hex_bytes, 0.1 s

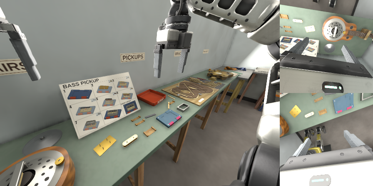R 108 81 333, 0 100 0, 84 0 54, 110. L -268 51 156, 0 100 0, -84 0 -54, 110. Base. Camera 441, 0 45 89, 100 0 0

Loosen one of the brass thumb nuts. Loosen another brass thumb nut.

8008008008008008000008008008008008008000009038078A8
